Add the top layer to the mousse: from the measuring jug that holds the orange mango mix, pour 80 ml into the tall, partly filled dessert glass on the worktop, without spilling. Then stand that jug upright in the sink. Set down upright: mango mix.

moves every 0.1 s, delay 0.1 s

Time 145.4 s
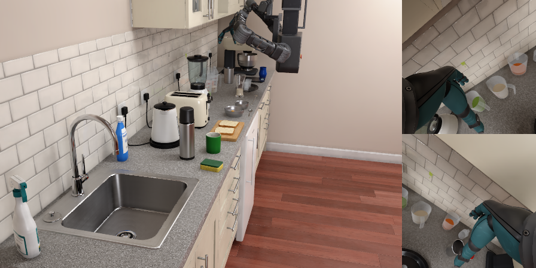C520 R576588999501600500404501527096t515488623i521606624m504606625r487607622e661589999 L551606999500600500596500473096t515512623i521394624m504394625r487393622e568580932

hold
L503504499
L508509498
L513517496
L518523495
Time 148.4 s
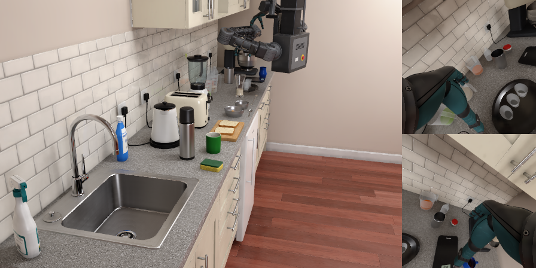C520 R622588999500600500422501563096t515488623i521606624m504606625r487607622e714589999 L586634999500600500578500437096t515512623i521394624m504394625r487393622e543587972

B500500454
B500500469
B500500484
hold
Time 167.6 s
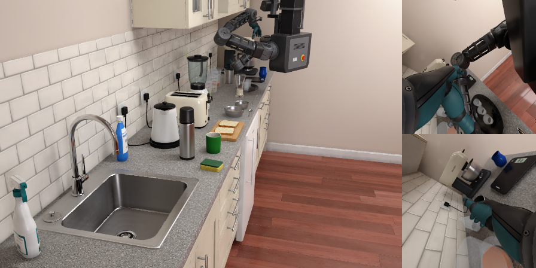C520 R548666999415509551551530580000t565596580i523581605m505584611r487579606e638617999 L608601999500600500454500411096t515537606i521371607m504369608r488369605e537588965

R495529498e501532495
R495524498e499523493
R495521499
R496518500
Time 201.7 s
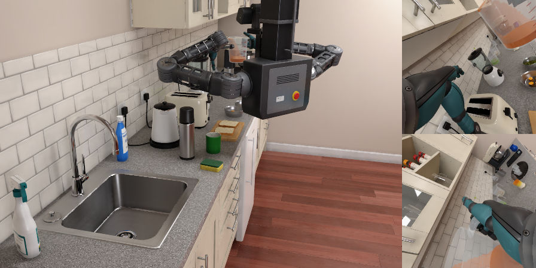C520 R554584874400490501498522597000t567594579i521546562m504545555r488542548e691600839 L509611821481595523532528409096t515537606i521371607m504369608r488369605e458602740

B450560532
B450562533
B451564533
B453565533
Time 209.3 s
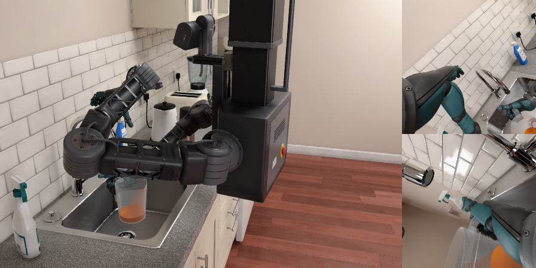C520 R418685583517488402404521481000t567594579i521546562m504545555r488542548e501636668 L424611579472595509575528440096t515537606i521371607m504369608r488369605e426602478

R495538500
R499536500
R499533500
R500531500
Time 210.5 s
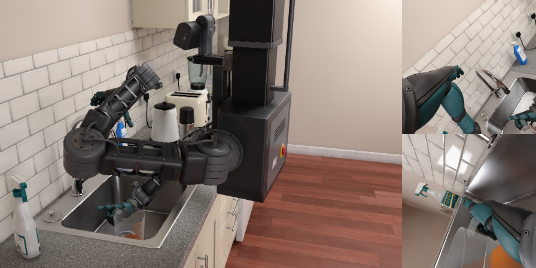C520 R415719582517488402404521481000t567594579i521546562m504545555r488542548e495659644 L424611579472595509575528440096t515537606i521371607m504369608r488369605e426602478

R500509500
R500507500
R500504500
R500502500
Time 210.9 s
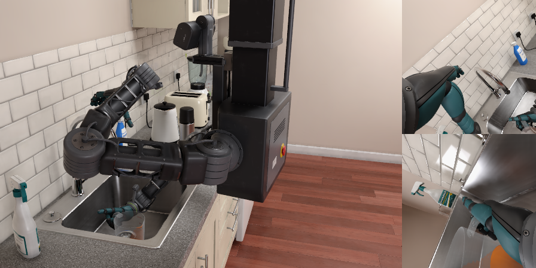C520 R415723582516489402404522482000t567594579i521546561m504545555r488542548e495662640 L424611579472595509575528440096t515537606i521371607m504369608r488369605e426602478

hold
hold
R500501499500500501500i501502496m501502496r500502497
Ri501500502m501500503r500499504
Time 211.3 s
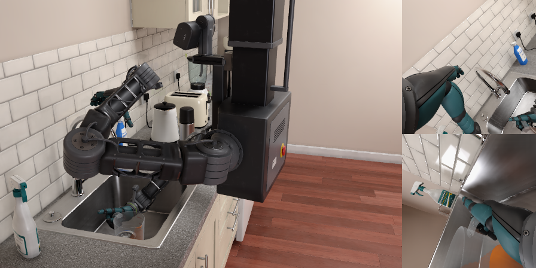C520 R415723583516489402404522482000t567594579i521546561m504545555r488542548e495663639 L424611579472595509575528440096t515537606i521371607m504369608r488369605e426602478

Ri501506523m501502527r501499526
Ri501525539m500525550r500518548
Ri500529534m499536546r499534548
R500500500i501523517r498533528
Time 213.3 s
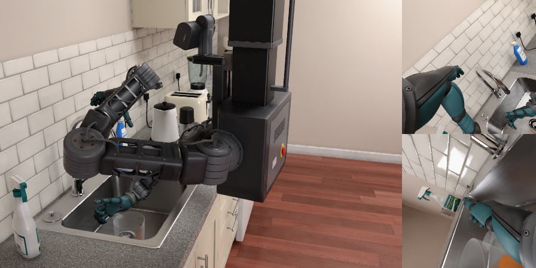C520 R413710585516489402404522482000t564596580i523580605m505584611r487578606e495655648 L424611579472595509575528440096t515537606i521371607m504369608r488369605e426602478

R497459503
R497463503
R497467503
R497472503
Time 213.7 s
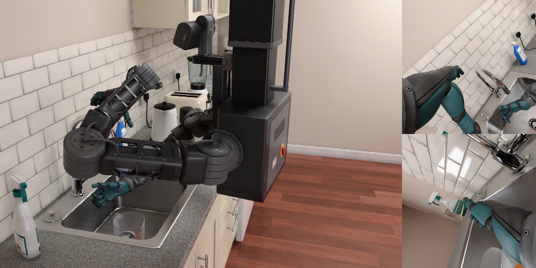C520 R411693586516489402404522482000t564596580i523580605m505584611r487578606e496643659 L424611579472595509575528440096t515537606i521371607m504369608r488369605e426602478

R497476503
R498481502
R498485501
R499490501
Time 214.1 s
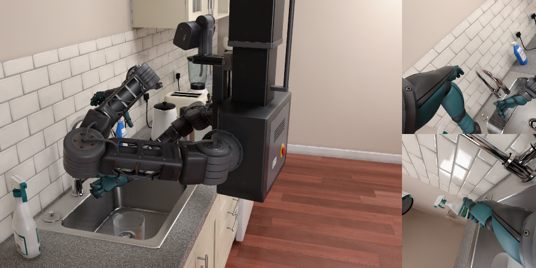C520 R410684587516489402404522482000t564596580i523580605m505584611r487578606e497636663 L424611579472595509575528440096t515537606i521371607m504369608r488369605e426602478

hold
hold
hold
hold
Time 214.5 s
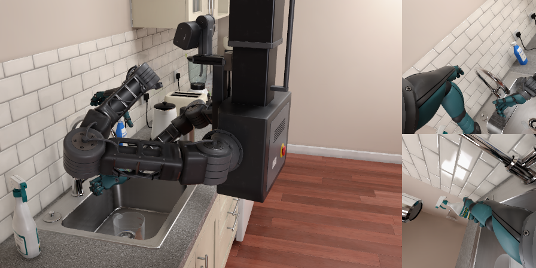C520 R410682588516489402404522482000t564596580i523580605m505584611r487578606e497634664 L424611579472595509575528440096t515537606i521371607m504369608r488369605e426602478

hold
hold
hold
hold
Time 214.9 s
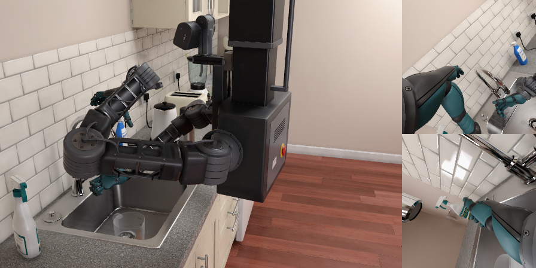C520 R410683588516489402404522482000t564596580i523580605m505584611r487578606e497635664 L424611579472595509575528440096t515537606i521371607m504369608r488369605e426602478

hold
hold
hold
hold
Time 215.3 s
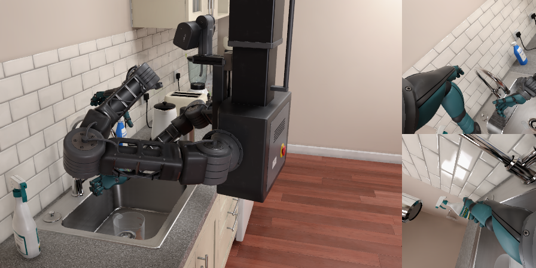C520 R410683588516489402404522482000t564596580i523580605m505584611r487578606e497635664 L424611579472595509575528440096t515537606i521371607m504369608r488369605e426602478

hold
hold
hold
hold
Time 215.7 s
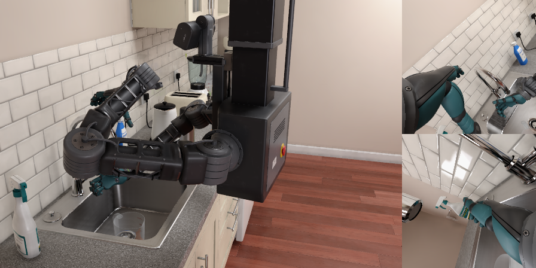C520 R410683588516489402404522482000t564596580i523580605m505584611r487578606e497635664 L424611579472595509575528440096t515537606i521371607m504369608r488369605e426602478

done
